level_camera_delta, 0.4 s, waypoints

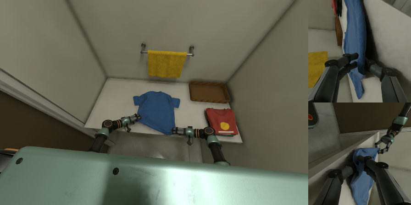R 142 752 230, -87 44 20, -43 -90 10, 0, tips 0 -6 146, 12 2 147, -12 6 148. L -118 746 334, 78 44 45, -38 90 -22, 4, tips 0 11 144, 12 -10 146, -12 -10 145. Base. Head 5 57. Camera 790, 0 84 54, 100 0 0

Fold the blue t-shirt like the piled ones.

R500500500t500531480i500477486m500473485 L500496500500500500524t500513501i500488500m500487501 B500500500
